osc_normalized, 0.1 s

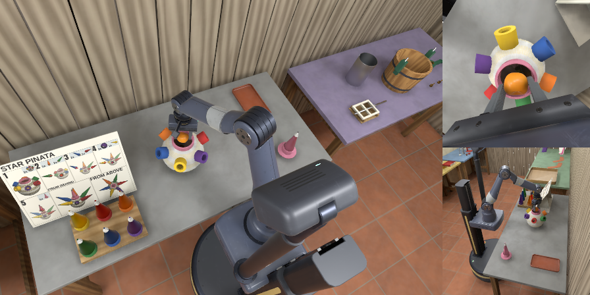R 516 156 207, 0 0 -100, 44 90 0, 48. Base. Camera -103 433 1275, 41 -32 -86, -45 -89 12

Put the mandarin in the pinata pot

[0.004, 0.005, -0.044, 0.000, 0.000, 0.000, 0.30, 0.000, 0.000, 0.000]
